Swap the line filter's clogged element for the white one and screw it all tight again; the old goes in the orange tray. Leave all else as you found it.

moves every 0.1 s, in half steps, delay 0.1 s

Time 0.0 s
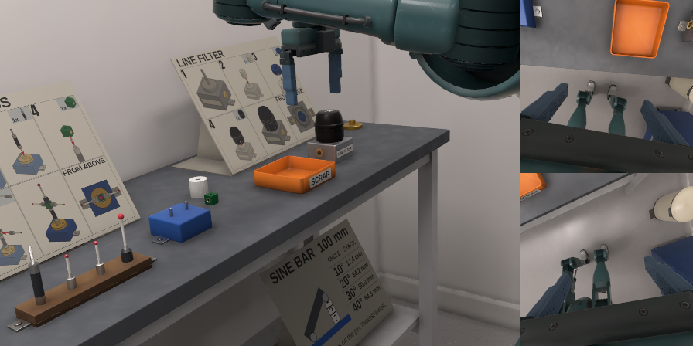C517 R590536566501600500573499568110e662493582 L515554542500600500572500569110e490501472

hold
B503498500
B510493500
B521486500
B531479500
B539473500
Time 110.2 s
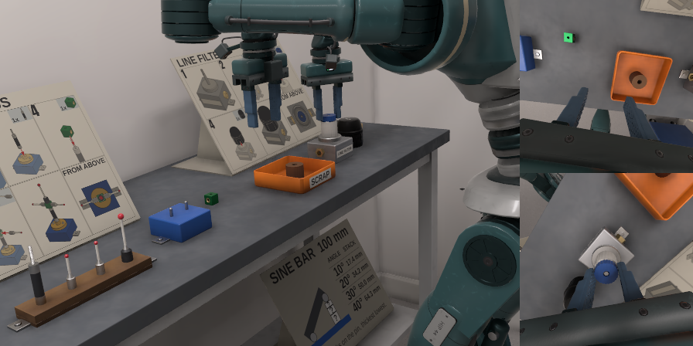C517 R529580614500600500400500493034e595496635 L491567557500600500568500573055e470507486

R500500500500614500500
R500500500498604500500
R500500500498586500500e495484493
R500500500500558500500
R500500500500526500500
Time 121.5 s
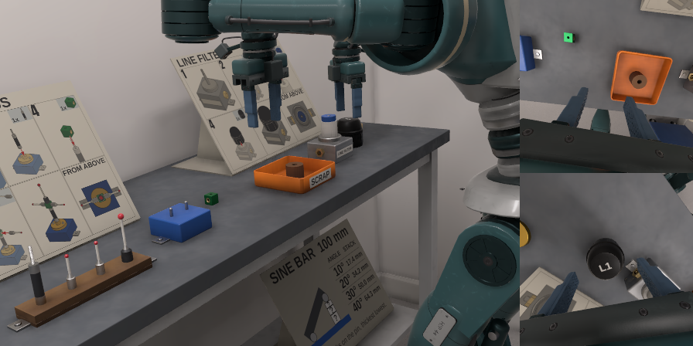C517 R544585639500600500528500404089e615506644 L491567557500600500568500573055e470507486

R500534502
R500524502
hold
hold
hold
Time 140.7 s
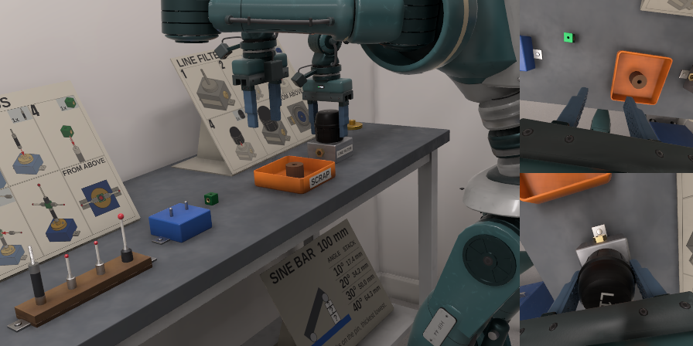C517 R529590614501600499424501565069e594506636 L491567557500600500568500573055e470507486

R500500502502510502500
R500500500500500500500
hold
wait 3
R500500500500498500515
hold
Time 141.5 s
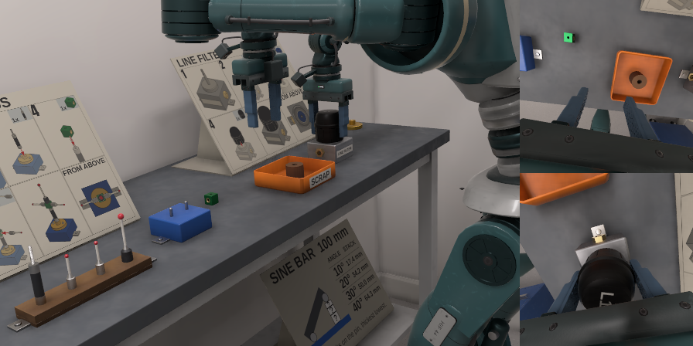C517 R529590614500600500424500565069e594506636 L491567557500600500568500573055e470507486

hold
hold
hold
R500490500
R500476500
R500454500
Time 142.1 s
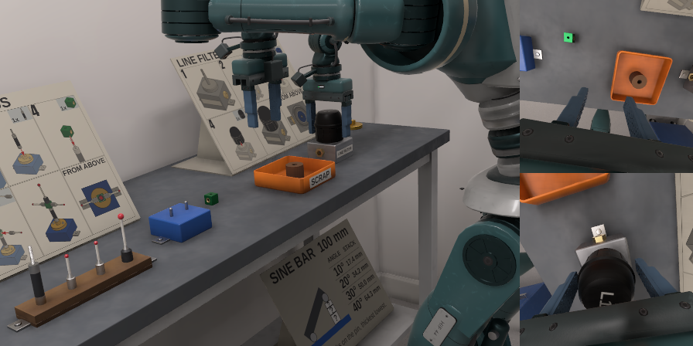C517 R529588614500600500424500565084e595504636 L491567557500600500568500573055e470507486

R500438498
R500424500
R500416500
R500418500
R500430500
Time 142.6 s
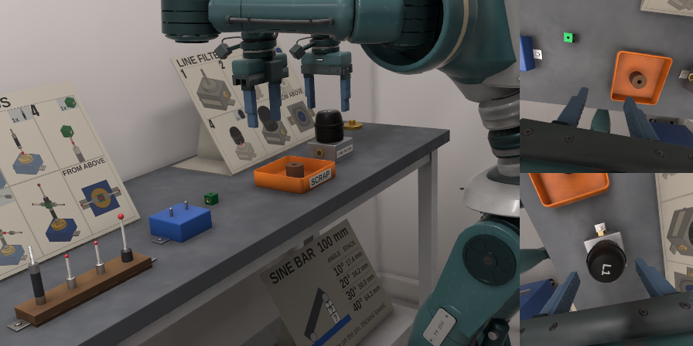C517 R529570614500600500424500565084e598495636 L491567557500600500568500573055e470507486

R500448500
R500466500
R500482500
R500492500
hold
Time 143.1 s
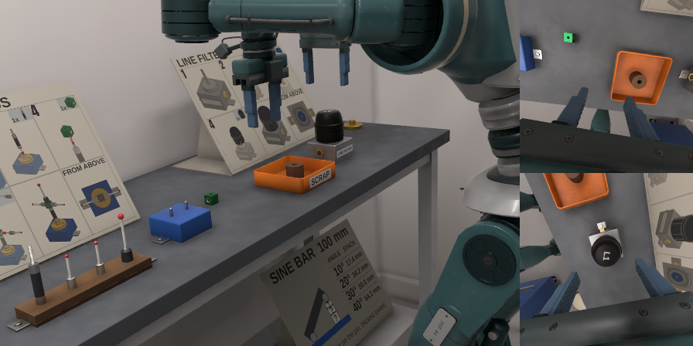C517 R529560614500600500424500565084e600491635 L491567557500600500568500573055e470507486

hold
hold
hold
hold
hold
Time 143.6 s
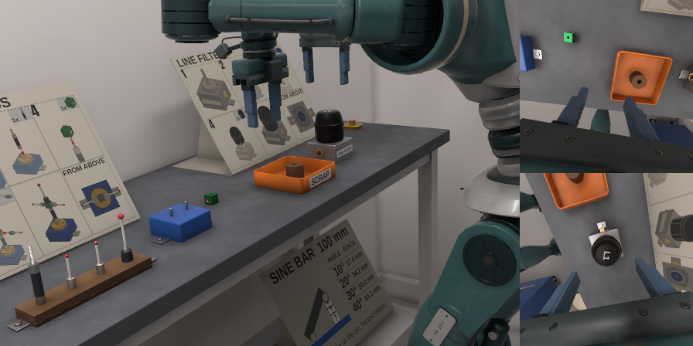C517 R529559614500600499424500565084e600491635 L491567557500600500568500573055e470507486

hold
hold
hold
hold
hold
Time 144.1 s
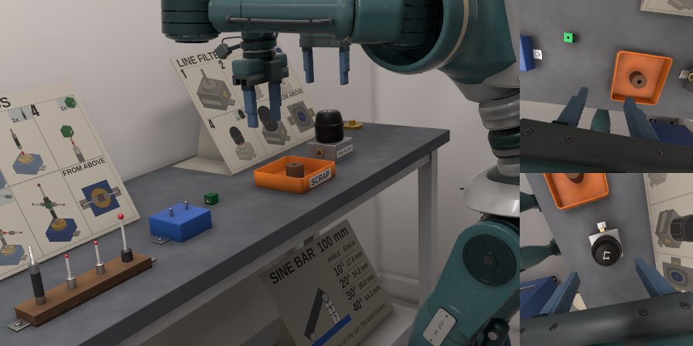C517 R529559614500600499424500565084e600491635 L491567557500600500568500573055e470507486

done
